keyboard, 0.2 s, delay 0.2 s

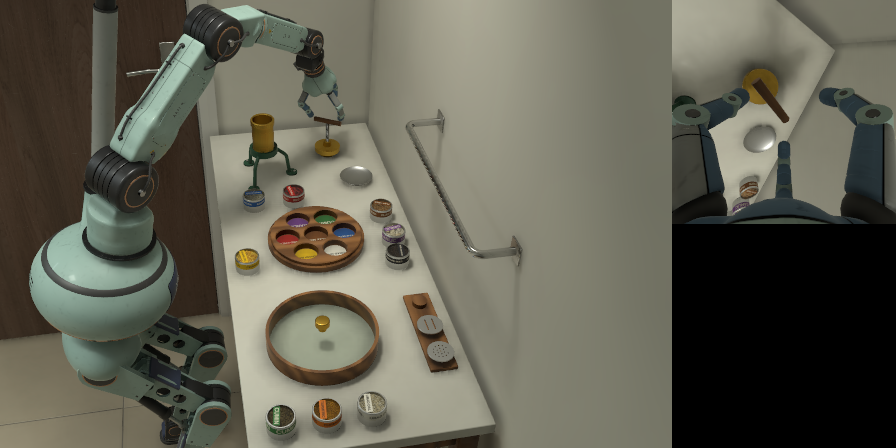R -4 1095 1915, 24 93 29, 95 -28 11, 88, tips 0 -51 147, 45 26 146, -45 26 146. Base. Camera 1247, 1 62 78, 100 -2 0

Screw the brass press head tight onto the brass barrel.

> f37 k6 j5 x16 thumb 0 8 -1 index -11 -6 -1 middle 11 -7 -1
